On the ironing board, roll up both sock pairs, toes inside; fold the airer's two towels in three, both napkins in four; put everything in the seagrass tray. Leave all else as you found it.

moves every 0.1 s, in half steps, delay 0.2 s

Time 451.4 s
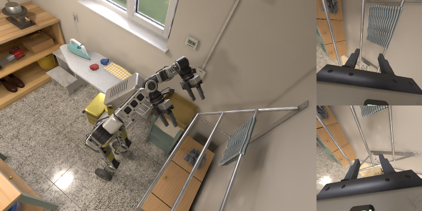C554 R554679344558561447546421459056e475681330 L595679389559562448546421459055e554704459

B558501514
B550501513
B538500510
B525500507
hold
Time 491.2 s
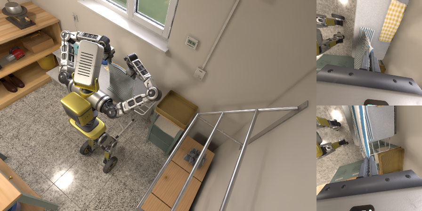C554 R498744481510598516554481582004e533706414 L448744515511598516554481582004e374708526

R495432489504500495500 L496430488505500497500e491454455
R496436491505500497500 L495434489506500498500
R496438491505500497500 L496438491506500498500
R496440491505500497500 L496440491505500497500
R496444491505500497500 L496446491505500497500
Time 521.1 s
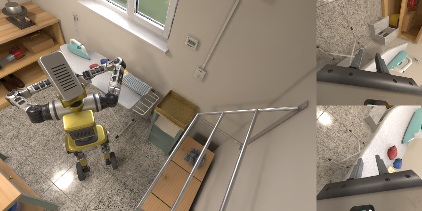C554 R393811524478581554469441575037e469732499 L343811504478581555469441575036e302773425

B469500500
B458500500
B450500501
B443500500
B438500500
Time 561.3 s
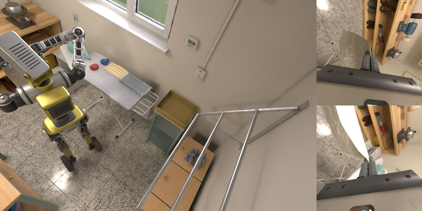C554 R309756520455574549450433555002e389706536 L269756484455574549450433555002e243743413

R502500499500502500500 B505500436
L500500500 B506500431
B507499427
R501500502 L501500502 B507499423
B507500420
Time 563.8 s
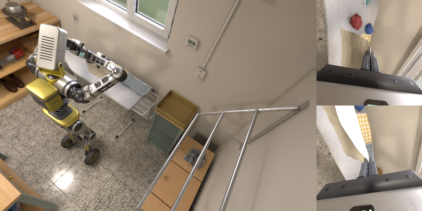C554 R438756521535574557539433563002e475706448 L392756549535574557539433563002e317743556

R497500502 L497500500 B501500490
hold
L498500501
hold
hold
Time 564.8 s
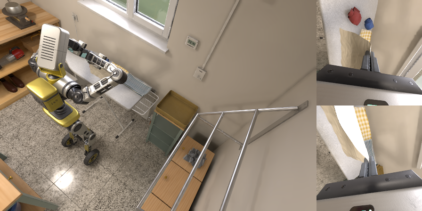C554 R441756519538574555542433561002e476706443 L397756548537574555542433561002e324743559

hold
hold
R495514493498500501500 L497514495498500501500e493498500
R491528487497500502500 L492528489497500502500
R486540483495500503500 L487538485495500503500e498528501
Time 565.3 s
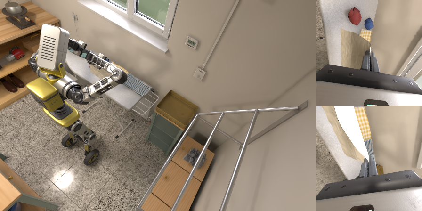C554 R441756518538574555542433561002e476706443 L397756548537574555542433561002e324743559

R485544481493500505500 L483544483493500505500e504550499
R486542483493500505500 L486542483493502505500e504554499
R488536486495500503500 L489536488495502503500e507548495
R491528491497500502500 L494528492497500502500
R498518497 L498520497
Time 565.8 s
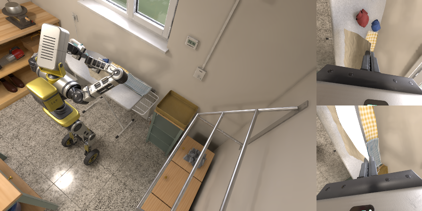C554 R438766514535578552544437564002e476708445 L394766544536578551545438564002e323751559

R505516507 L505518507
R513520518 L513520518e486500500
R528532539497500502500 L526530538498500501500e489508498
R540544557495500503500 L539542556495500503500e493518497
R547552567495500503500 L545554568493500505500
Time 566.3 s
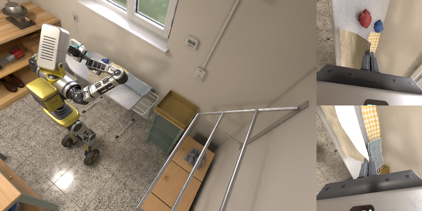C554 R439772516535579551545439565002e477711447 L395772546535579551545439565002e322756558

R547556567495500503500 L546556570495500503500
R541558559495500503500 L541556559497500502500e510534493
R534556549496500505500 L534554549495502503500
R526550538496500505500 L526552538495502503500
R521546530495500503500 L521548530495500503500
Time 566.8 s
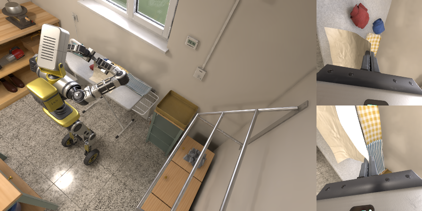C554 R450787532532583546547444568002e479721454 L406786563532583547547444568002e323762557

R517542525495500503500e493518522 L517542525495500503500
R517540525495500503500 L517540525495500503500
R515536521495500503500 L517536520495500503500
R513534518495500503500 L515534519495500503500
R511528516495500503500 L511530516495500503500
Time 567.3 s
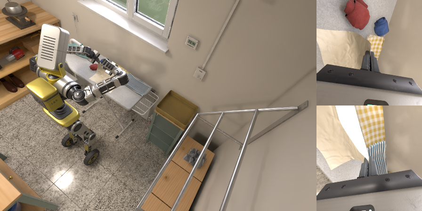C554 R455798540529586542549449571002e478728460 L411798570529586542549449571002e325767556

R510524515495500503500 L509524513495500503500
R506514508497500502500 L505514507
L501504502498500501500
hold
hold
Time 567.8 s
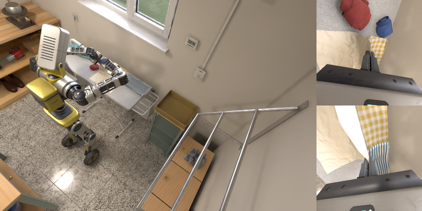C554 R458805544527588539550453573002e477732463 L414805574527588539550453573002e328769555

hold
hold
hold
R495506489 L493504490
R490510478 L485510479
R482514467500498500500 L476516466500498500500
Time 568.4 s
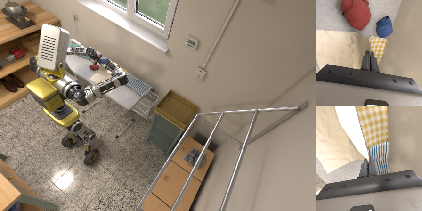C554 R458804543527588539550453572002e477732463 L414804573526588539550453573002e328769555

R475516461 L473518458
R473522458 L472520456
R473526458 L472524456500498500500
R474528460500498500500 L473528458
R476530463 L475532461
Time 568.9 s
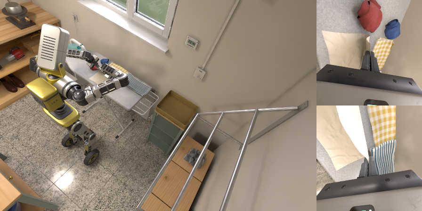C554 R452809534527588539549452573002e479733460 L407809564526588539549453573002e323772554

R478534464e502512499 L478534464e481512494
R478538469498498501500e501514502 L479536466500498500500
R481538472e499520506 L481538469
R484540474500498500500e499526506 L483540473
R488538479e499522506 L486538476
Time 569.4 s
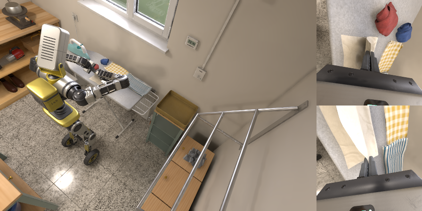C554 R446818524526588540548453574002e480737459 L401818554526588540548452574002e318777552

R489538481 L488538479500498500500
R491532487500498500500 L491534484
R495530489 L492530486
R496526491 L495524489
R498520494 L496520491500498500500
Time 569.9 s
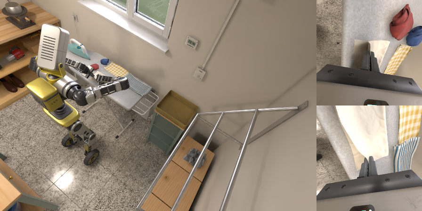C554 R443827520526588541547452574002e480743461 L398827548526588540547452574002e316782549

R499514496500498500500 L498514494
R500510497 L499510496
hold
hold
hold
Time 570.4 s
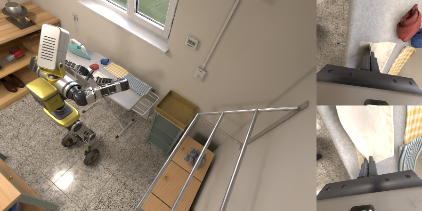C554 R443832518525588541546452575002e480746461 L397832546525588541546452575002e315784548

R503496505500500500512 L501496504500500500512
R505494507 L503494508
R501496502 L501496504
R497496495 L497498495
R491496487 L490496485
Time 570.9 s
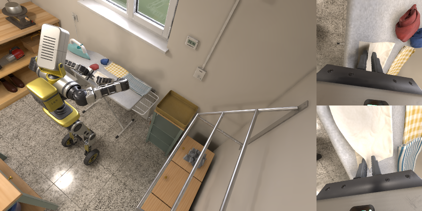C554 R443831519525588541546452575014e480746461 L397831547525588541546452575014e315784548

R486496483 L486496480
R483494480 L487494478
R484492477500500500503 L484492477502498499503
R484488477 L484488477e491512491
R485484479 L485486479500500500500e493514490
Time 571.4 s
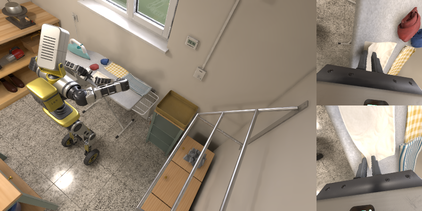C554 R440830515525588541546452575014e480746460 L395830543525588541546452574015e314784548

R491488487 L492488489
hold
L500500500
hold
hold
hold
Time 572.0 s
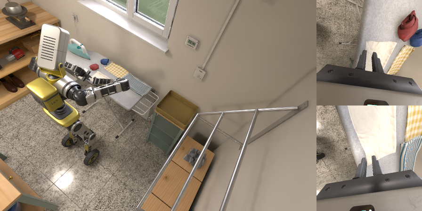C554 R438827511525588541546452575017e481745459 L392827539526587541546451574017e313786546

R499498498499492498500 L502490499500510503500
R499496498495482496500 L503480498499520508500
R499494498493474493500e498474501 L507474500498526511500
R499492498493472493503 L513474501498530511503
R498492497490470492500 L521474505498532511500
R499490496490470492500 L526474506498532511500
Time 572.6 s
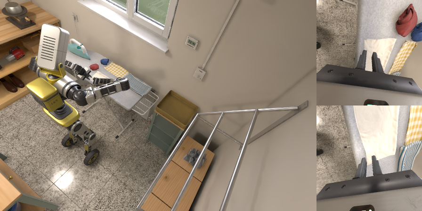C554 R438826511523588541536453581017e481742459 L393824539526589537557455569017e313783548

R499490496490468492500 L533474509498532511500
R499490496491468494500 L537478508498534511500
R499488496491470494500e504484488 L543482509499534513500
R502488496490470492503e505492487 L547486508499532513500
R505488497490470492500e504486488 L551488511498532511503
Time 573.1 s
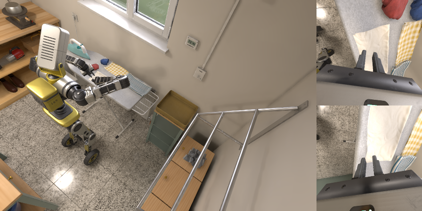C554 R437824510518590539508459591020e481736458 L400817541526592528579463549020e319778552

R506488498490470492500e504482488 L553492509498532511500
R506488498490470492500e504488488 L555496508498532511500
R509490499491470494500e507496483 L556498507498532511500
R510492500491470494500e505494487 L557500504498532511500
R513494501490468492503e504488488 L557502502499532513500
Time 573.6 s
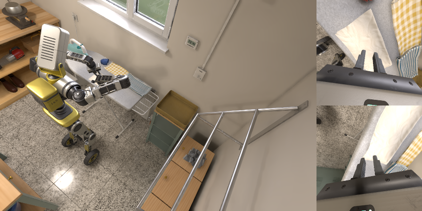C554 R438821509514593535480468593023e482732455 L414815543523596519593473523023e333773553

R515496504490468492500e501496492 L557504502499534513503
R515500504490470492500e508506487 L558506499498534511500
R512504504491470494500 L558508496498532511500
R512506504490470492500 L554510494498532511500
R512506506491468491500 L552510491498532511500
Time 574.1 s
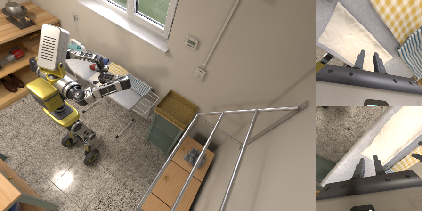C554 R442819510510595530453478585026e483732451 L429815544516598511599485494026e350769551

R511508505491468491503 L550514487498532511500
R509508506491470494500e499506506 L549514486498532511500
R508508504491470494500e501516504 L547514484500534510503
R508510504490470492500e499512508 L543516482500534510500
R507510503490470492500 L537516479498530511500
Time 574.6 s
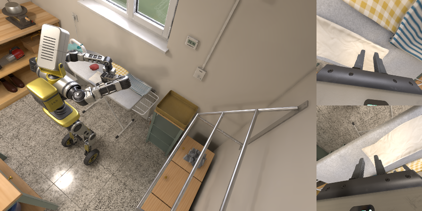C554 R445821511509597525429488570029e483731452 L443819541507600504594495466026e367766542

R503510505494480495500 L534514479499520508500
R503510505499492498503 L532514480500510503500
R503508505500498500500 L528514481
R502508503 L523514481502500499503
R500506503 L520512483
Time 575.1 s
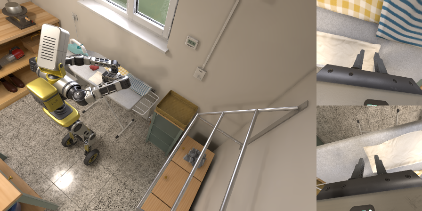C554 R446824512509598520416496555032e482733454 L453823536500600502584501446029e381763529

R502504503 L515510487
R501502502 L509506491
L503502498500500500500
hold
hold
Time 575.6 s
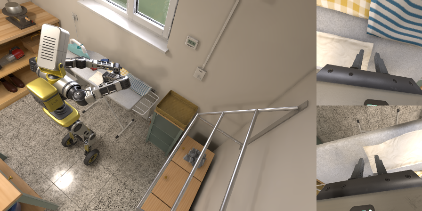C554 R447825513508598520416496554032e482734455 L458825532500600503584501446032e386763523

R501514502499498498500 L502514499
R500526503 L502526499500498500500
R500532503499498498500 L500534500501498502500
R500530503e500528507 L501532502
R501524502e503534500 L500524500
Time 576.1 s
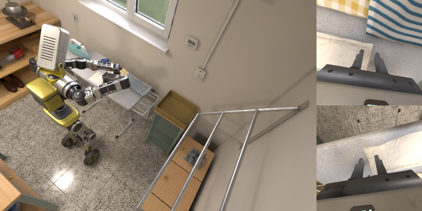C554 R446828513509598520416497554032e482736456 L458828532500600503584501446032e387764521

R502518499e503526498 L500516500
Re502512499
R500504500499500498495 L500504500500500500495
R498504501 L498504501
R497504502500500500492 L497502502500500500495
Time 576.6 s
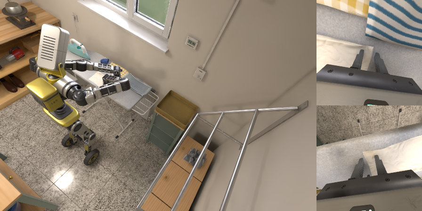C554 R446833513509598520415497553032e482741457 L458833532500600503584502447032e388766517

R497506502 L495502503
R496506501500500500495 L495502503500500500496
R494504502 L493502505
R494506502497500500496 L496502505497498500495
R495506503 L496502505
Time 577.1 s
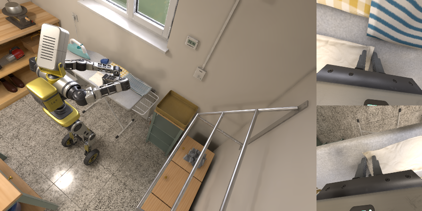C554 R446833514510597520415497553017e482741458 L457833532500600504584502446018e387766519

R494506502499500498495 L496504505500500500495
R492506503500500500500 L492502506
R492506503498500501497 L492502506500500500497
R492506503 L495504506500500500500
hold
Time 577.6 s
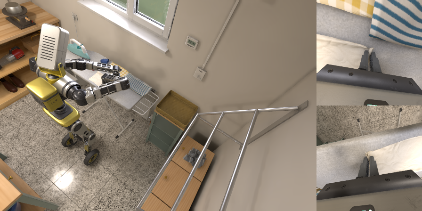C554 R445833515511597520415499553006e481742459 L456833533500600503585502447008e386767522

hold
R497506500501500502497 L498504504500500500497
hold
hold
R494496502497500500500 L496494505
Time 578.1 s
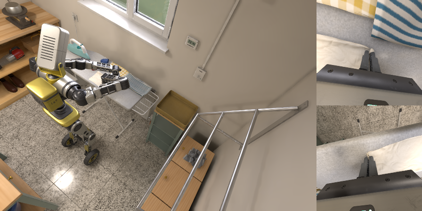C554 R444833515510598520415498553003e480742460 L455833533500600503585501447005e385767523

R490486502496500498500 L493484507499500498500
R487476506498500497500 L491474509499500496500
R487470506 L487470509
R484466509499500498500 L485466510499498498500
R481466511 L480464514
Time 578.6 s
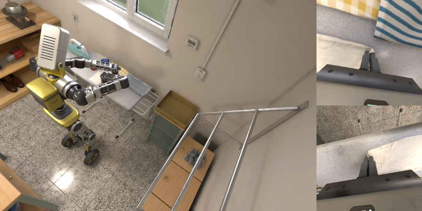C554 R442830516512598518415500553003e479740461 L454831535502600502585500447005e382767527

R474464516498498497500 L475462517498500497500
R471462518 L471462518498500497500
R466462521498500497500 L466464521498500497500
R462466522498500497500 L463466524498498497500
R458468524497498495500 L458468527497498495500
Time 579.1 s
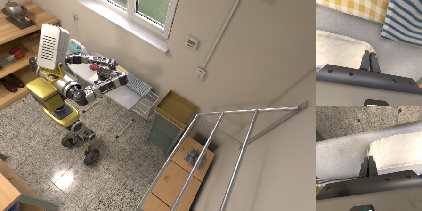C554 R437821520514598517415503553003e476735465 L448821538504600501585497447005e374764537

R456472528497498495500 L455472529497500495500
R451476532497500495500 L451478532497500495500
R449482531497500495500 L448482534497498495500
R447490532497498495500 L445490533497498495500
R447496532497498495500 L445496533497498495500
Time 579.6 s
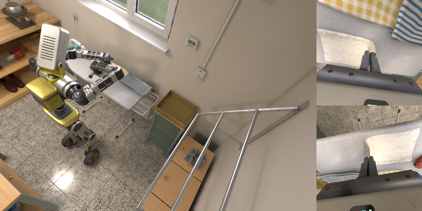C554 R426813526518597515415508552003e467731475 L437813545508600499585492448005e360763547

R447502532497498495500 L447504532497500495500
R449508531497498495500 L448510534497500495500
R449516531497498495500 L450516533497498495500
R452522529497500495500 L453520530497498495500
R457526525499500496500 L456526528
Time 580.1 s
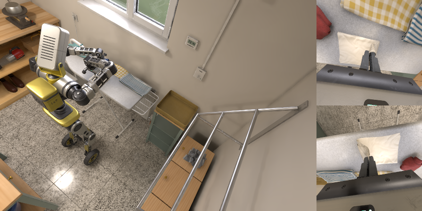C554 R412812535522597512415513550003e452733486 L422812554513599496585487449005e343765554

R461530525499498496500 L461530525498500497500
R466534521498498497500 L464532522498500497500
R469536519 L469534519498498497500
R474534516499500498500 L475534517498498497500
R479534512 L479534515
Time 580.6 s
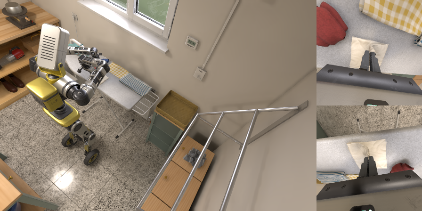C554 R400819542526596510415518549003e437740493 L411819561517598493585482451005e330768555

R485532510500498497500e476538504 L482532513e490506500
R487530509e481538504 L487530509500500497500e486506500
R490526507499500498500e484532501 L490526507
R493522505e490528500 L491522504
R497512502e493514500 L495512503
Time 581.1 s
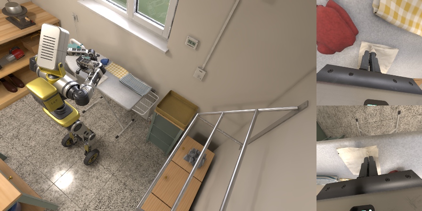C554 R395828545528596510415520548003e430749495 L406828564519598492585480452005e325771555

Re497502500
hold
R499502498
hold
R498500501501500502513 L500500500501500502510
